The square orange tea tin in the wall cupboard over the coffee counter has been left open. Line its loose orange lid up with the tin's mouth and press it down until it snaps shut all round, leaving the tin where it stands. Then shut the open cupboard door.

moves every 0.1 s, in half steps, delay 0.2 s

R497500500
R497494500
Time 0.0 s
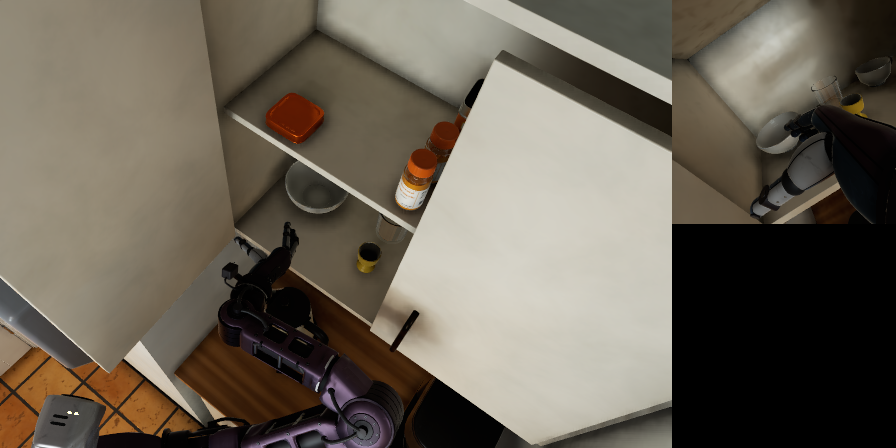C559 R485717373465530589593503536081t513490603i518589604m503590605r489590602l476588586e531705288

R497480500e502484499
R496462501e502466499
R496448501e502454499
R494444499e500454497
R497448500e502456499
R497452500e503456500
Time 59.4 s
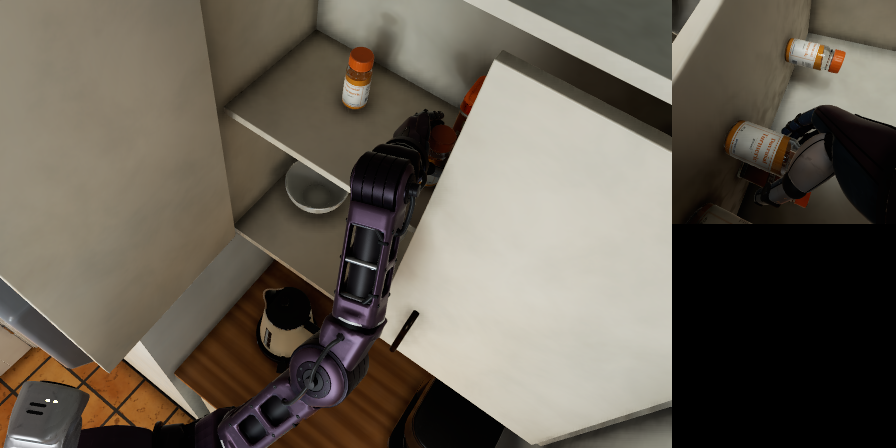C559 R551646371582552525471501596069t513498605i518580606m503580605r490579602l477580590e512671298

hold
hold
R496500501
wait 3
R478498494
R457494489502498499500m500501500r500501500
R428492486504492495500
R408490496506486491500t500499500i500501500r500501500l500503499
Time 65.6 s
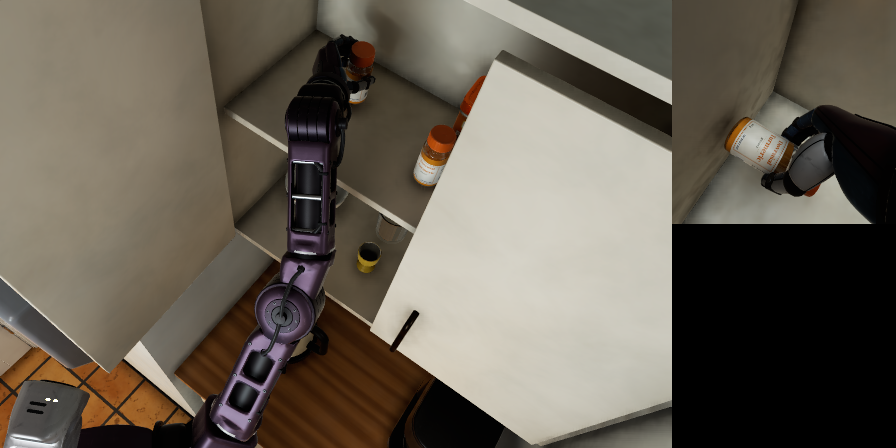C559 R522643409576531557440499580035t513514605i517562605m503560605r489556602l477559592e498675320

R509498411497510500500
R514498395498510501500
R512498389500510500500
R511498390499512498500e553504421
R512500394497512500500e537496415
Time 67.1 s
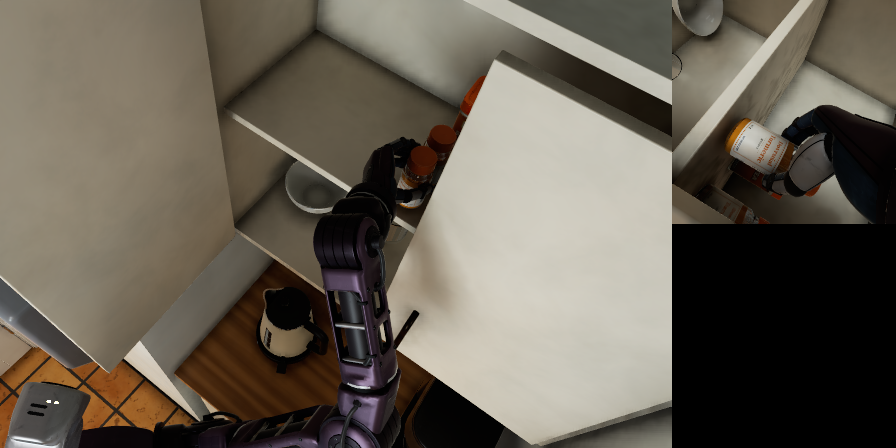C559 R542645359587530538459503591035t512513605i517562605m503560605r489556602l477559592e523677278

Rt500499500i500501500m500501500r500501500l500501500
Rt500497500i500503500m500503500r500503500l500504500
Rt500496500i500505500m500505500r500505500l500506500
Rt500485499i500517499m500516500r500522500l500517499
Rt500487500i500516500m500516500r500521500l500517498
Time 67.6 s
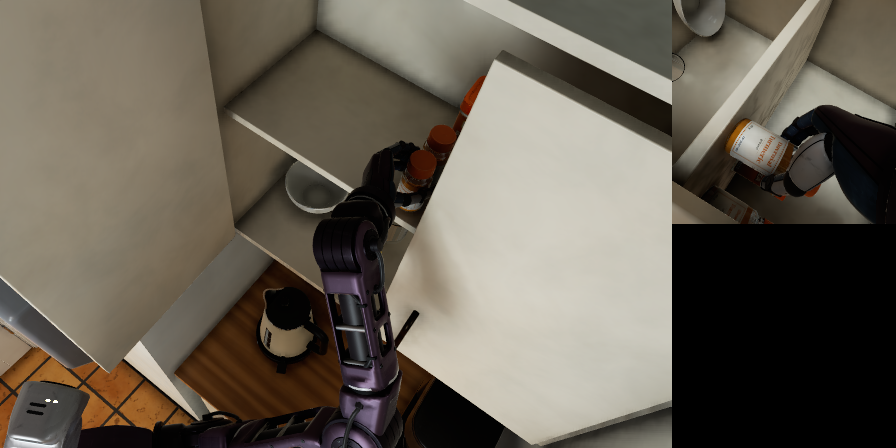C559 R542647359587531538459504591041t513510605i517564606m503562605r489558602l477561592e524677278

Rt500492500m500512500
Rt500499500i500503500l500505498
hold
Rr500501500
hold
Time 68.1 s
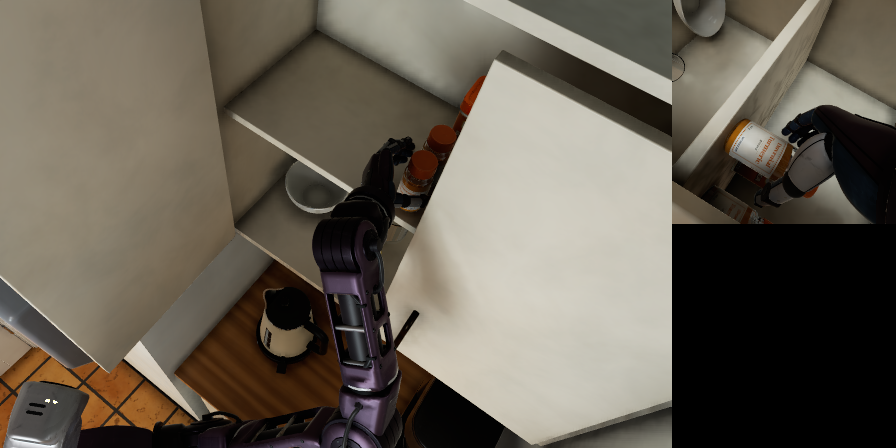C559 R542647359587531538459504591069t512499605i517580606m503580606r489580602l477580590e524677278

hold
hold
R497500502
R496500505
hold
R497500502
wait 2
R484498495t500499500i500501500m500502500r500501500l500503499
R466498488t500496500i500504500m500504500r500504500l500504498e491492484
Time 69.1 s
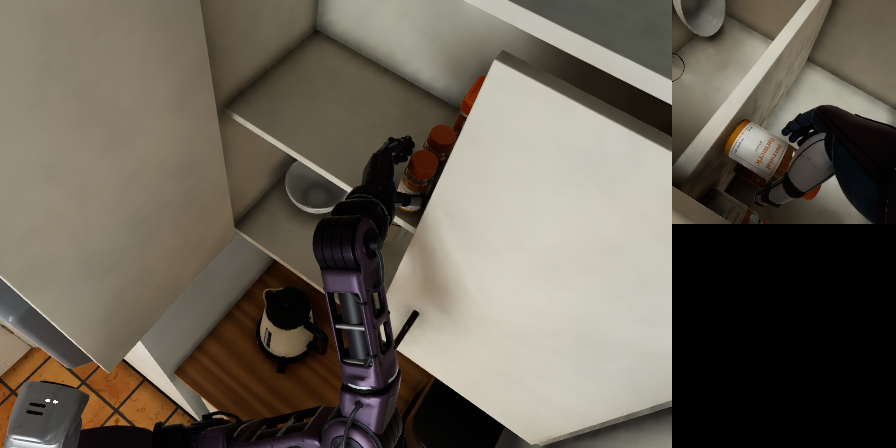C559 R542647360587531538459504591069t512499605i517580606m503580606r489580602l477580590e524677278

R442496478l500504498e484486475
R428496473501498502500t500494499i500505499m500506499r500506500l500505498
R428504486509490508500
R435514506516482518500t500496499i500504499m500506500r500505500l500503498
R443522520522476526500
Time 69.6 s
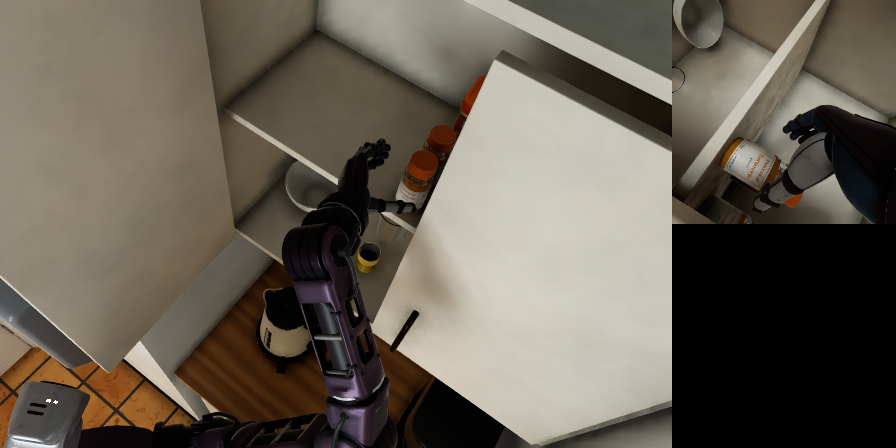C559 R528647356585532542456499590081t512492604i518587605m503587605r489588603l477585587e521675273

R444524522521474529500
R441524518521474529500
R435522513519474529500
R436524510517472530500
R436526510515472531500
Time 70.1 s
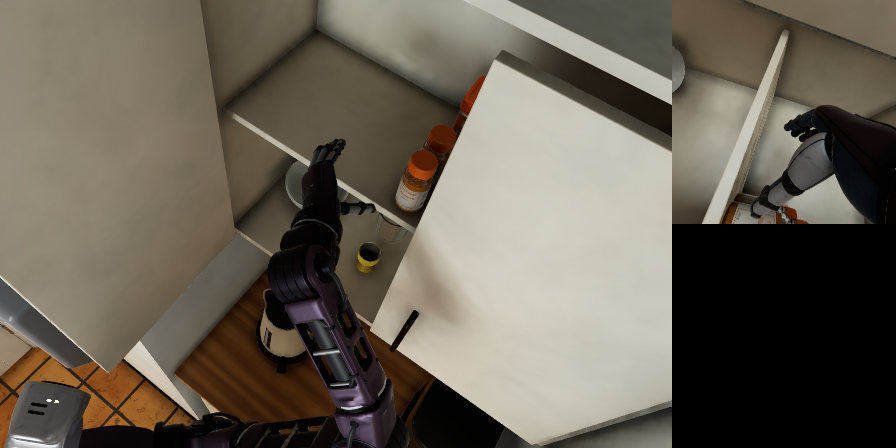C559 R516652360568539562443475578081t512490603i518589604m503590605r489590603l477585587e528682274

R440530512515472531500
R442530513513472530500
R441532511511470532500
R442532508508470531500
R442530506508470531500
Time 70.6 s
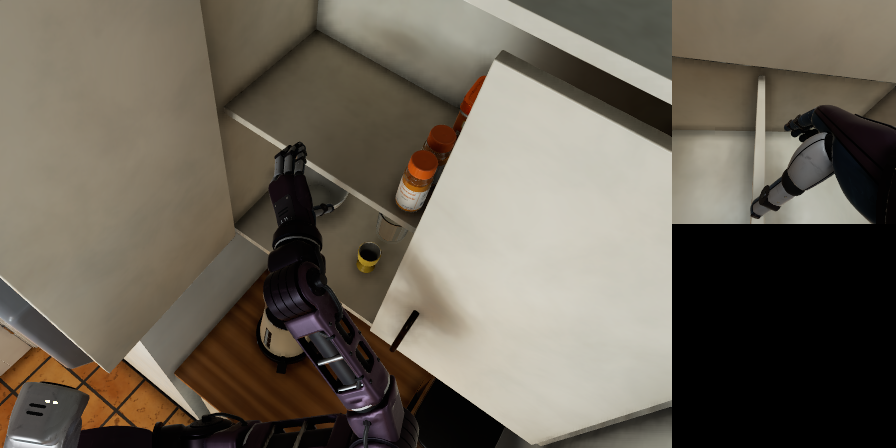C559 R501659363540545580436451560081t512490603i518589604m503590605r489590603l477585587e534691277

R444530504508470531500
R445530503508470531500
R447530499505470531500
R449528498505470531500
R449526495505470531500
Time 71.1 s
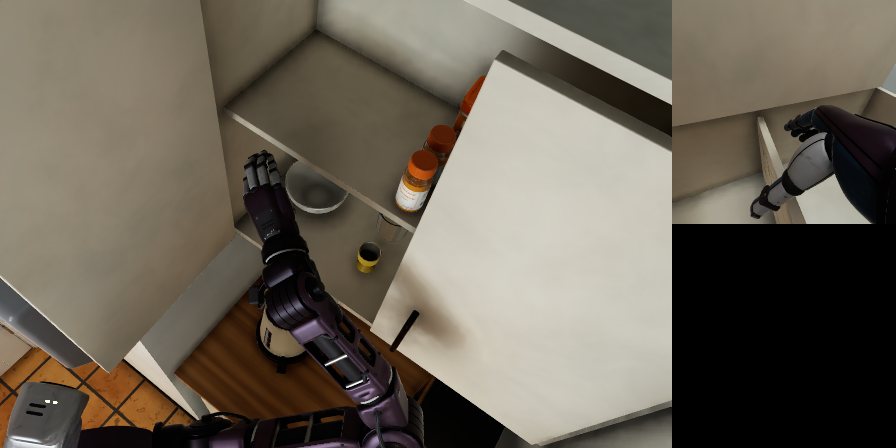C559 R486667364504546589440430539081t512490603i518589604m503590605r489590603l477585587e539702283

R450524492504468529500
R450524490503468530500
R452524488503468530500
R456522488501468529500
R457522485501468529500
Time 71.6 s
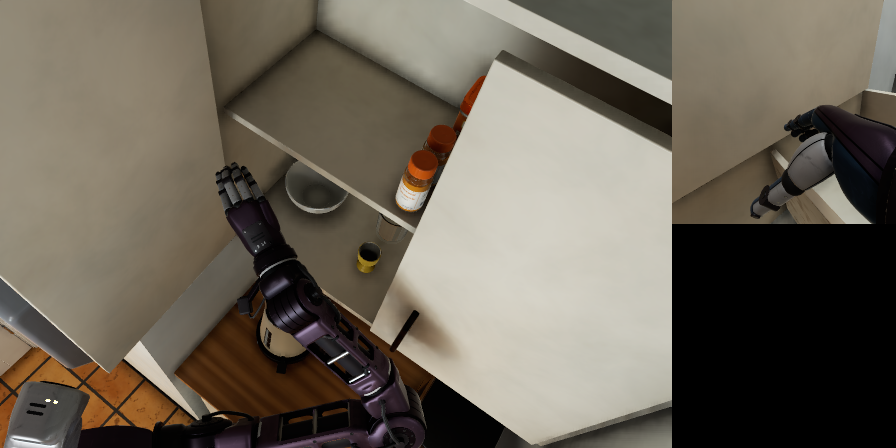C559 R474673362471539587452415522081t512490603i518589604m503590605r489590603l477585587e543714289

R458522484501468529500
R459520481501466529500
R463520480500466527500
R465520479499466526500
R466520478499466526500
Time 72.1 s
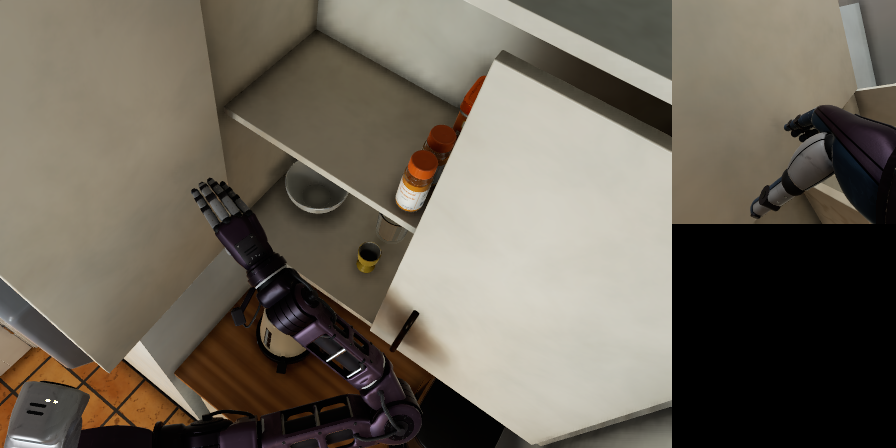C559 R465677358443529577467406512081t512490603i518589604m503590605r489590603l478585587e543726294

R465520476497464527500
R467522475497464527500
R469522475496464525500
R471524477496464525500
R472526479495464524500
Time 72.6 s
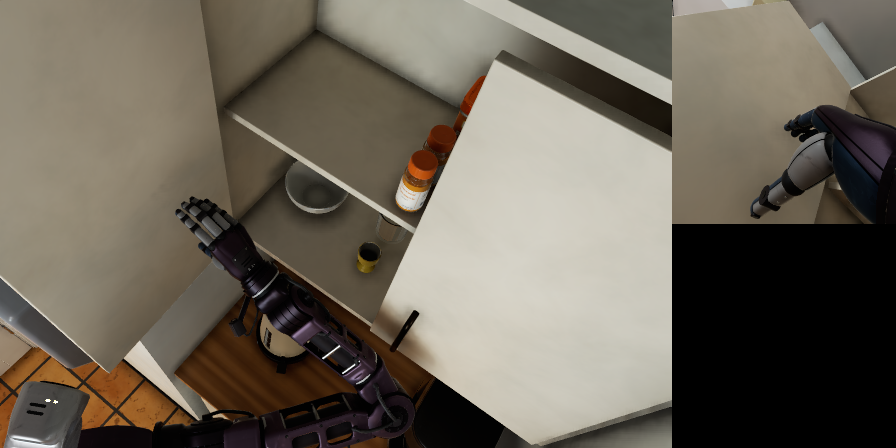C559 R457682350417514553488401507081t512490603i518589604m503590605r489590603l478585587e542737298

R473526477495464524500
R476526478492464523500
R478526477492464523500
R479526478493462520500
R481528477493462520500
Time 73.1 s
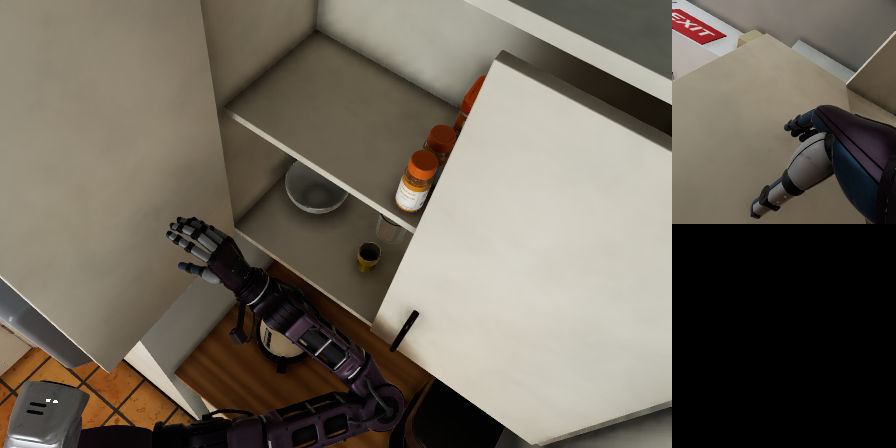C559 R453688345404500529503401510081t512490603i518589604m503590605r489590603l478585587e540747301

R482528479493462520500
R483530477493462520500
R485530479493462518500
R486532478493462518500
R486534478493460518500
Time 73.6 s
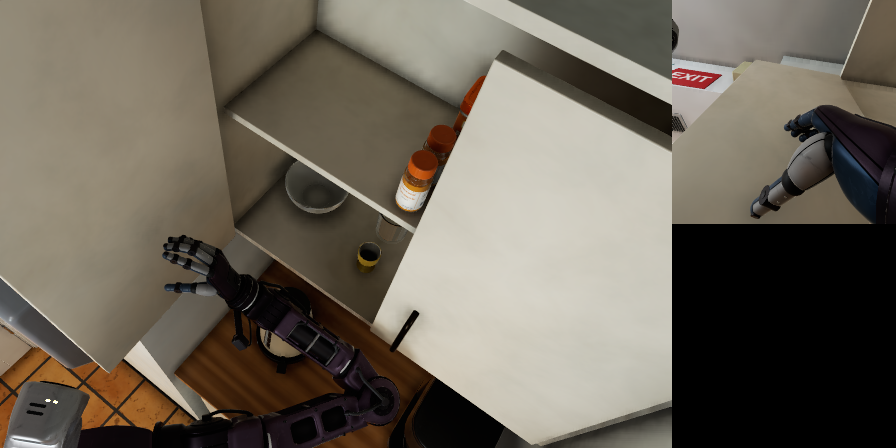C559 R449694339401484499516403519081t512490603i518589604m503590605r489590603l478585587e538750304

R488536477492460516500
R489538476491460514500
R491542477489460516500
R492544476489460516500
R493544478490464513500
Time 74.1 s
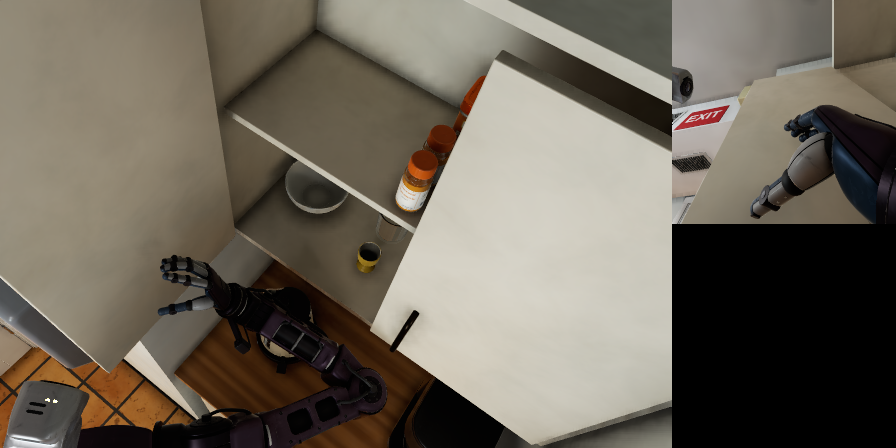C559 R448703332410469469521408532081t512490603i518589604m503590605r489590603l478585587e534759308

R494530485493476508500
R495514494497488502500
hold
hold
hold
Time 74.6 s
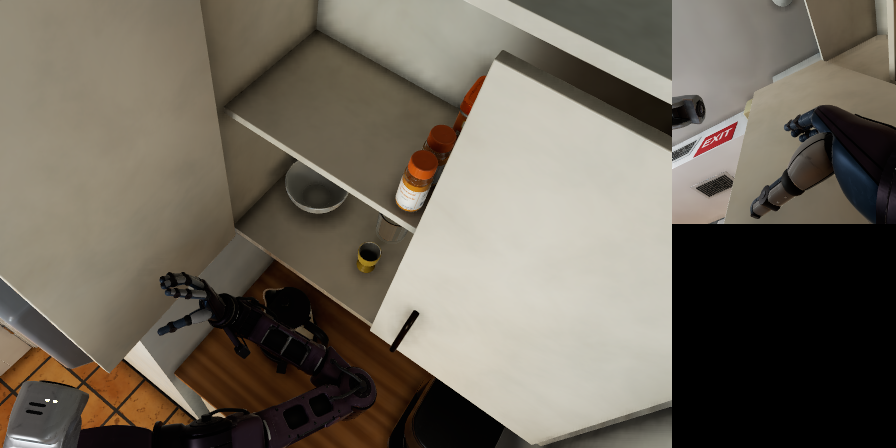C559 R448709329419461456520411541081t512490603i518589604m503590605r489590603l478585587e531765309

R497520490495486504500
R497542482488472507500
R496558478484462509500
R496560478483462510500
R496562478482462509500
R496564478478462507500
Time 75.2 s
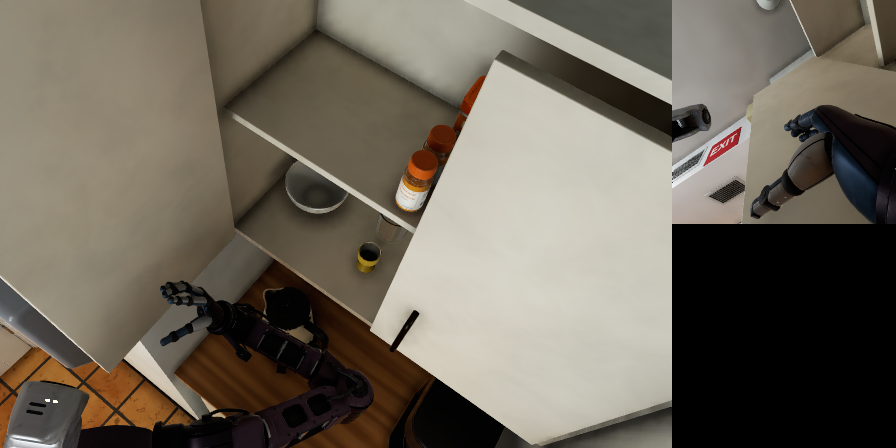C559 R448718325432453444515416552081t512490603i518589604m503590605r489590603l478585587e528770308

R498562477479464505500
R498562477478464507500
R496562478476464505500
R496560478475464503500
R497560480475466503500
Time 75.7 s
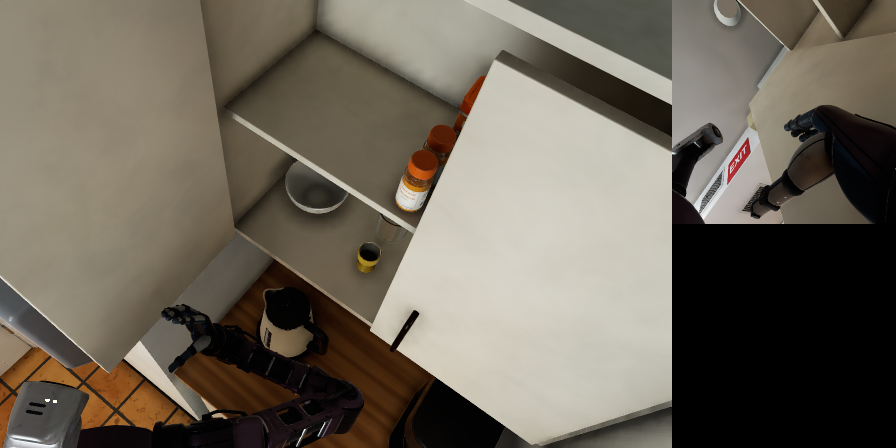C559 R449732319453438437501429570081t512490603i518589604m503590605r489590603l478585587e525777303

R497558480475466503500e489526471
R493556480474466505500e480538460
R487554482474466505500e477542452
R484552485472468503500e475538456
R480548487472468503500e476534458
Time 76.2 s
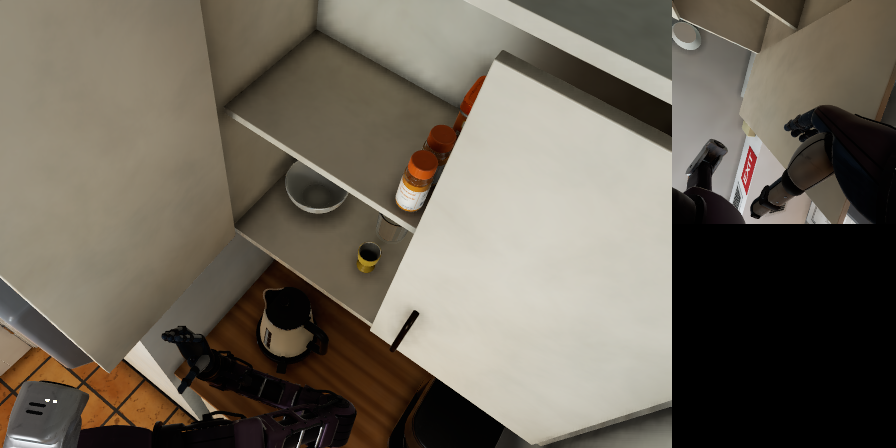C559 R449746315473423442482445582081t512490603i518589604m503590605r489590603l478585587e521785295

R475546493472468503500e475530469
R468544497472466503500e473528480
R461540501472466503500
R451536504474466502500
R443530510474466502500
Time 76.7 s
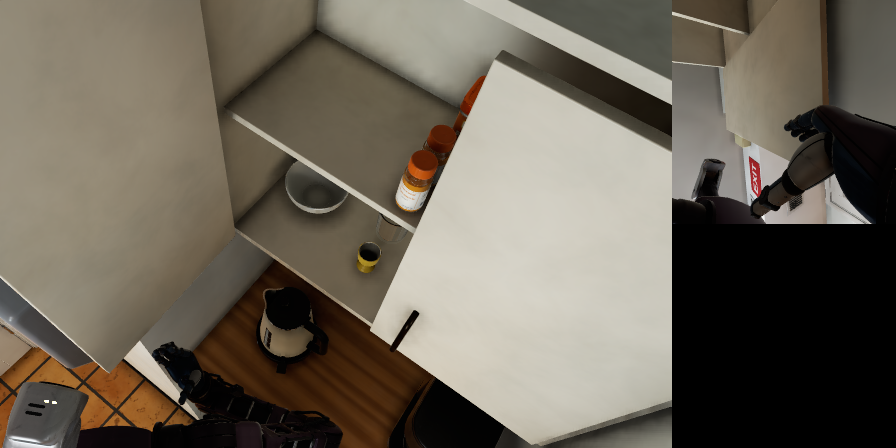C559 R444755314488412455462462584081t512490603i518589604m503590605r489590603l478585587e515792289

R433524514477466502500
R424514521477464502500
R419500525481466501500
R438470521486476501500
R467442509
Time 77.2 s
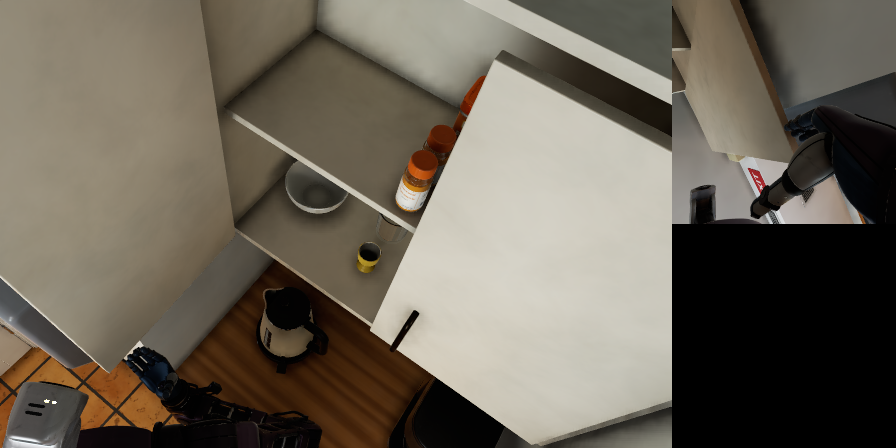C559 R428761318502404474437478575081t512490603i518589604m503590605r489590603l478585587e502799293

R493428500
R508434494
R522458499502506503500
R530482507503512508500
R536498511506518511500
